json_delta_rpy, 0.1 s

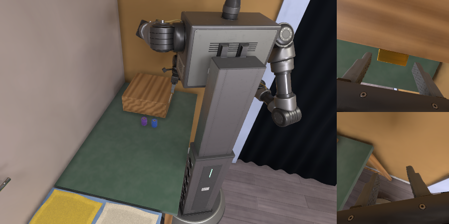R 340 -249 188, 68 13 -72, 20 -98 2, 50. L 419 112 152, 3 9 -100, 94 -35 0, 76. Base. Camera -757 387 969, 74 -16 -65, -16 -99 6

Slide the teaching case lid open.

{"left": {"position": {"x": 0.0, "y": 0.7, "z": -4.2}}}
